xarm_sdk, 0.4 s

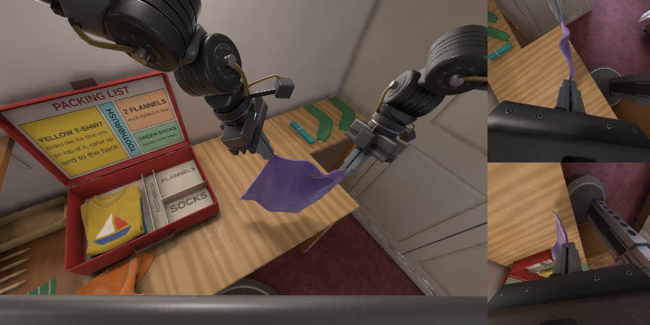R 417 -266 280, -27 36 -89, -91 -40 12, 3. L 398 -50 373, 1 -48 -87, -96 25 -15, 2. Base. Head 0 52. Camera 125 0 686, 62 0 -79, 0 -100 0
right.set_servo_cartesian([417.1, -266.1, 279.5, 172.6, 25.6, -69.6])
right.set_gripper_position(22)
left.set_servo_cartesian([398.0, -49.9, 373.0, -170.1, -27.3, -109.3])
left.set_gripper_position(18)
base.move(0.0, 0.0, 0.0)
head.move(0.1, 51.9)

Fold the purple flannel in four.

right.set_servo_cartesian([431.6, -274.9, 291.8, 175.4, 17.3, -72.5])
right.set_gripper_position(1)
left.set_servo_cartesian([399.6, -49.0, 351.8, -173.4, -31.2, -97.0])
left.set_gripper_position(29)
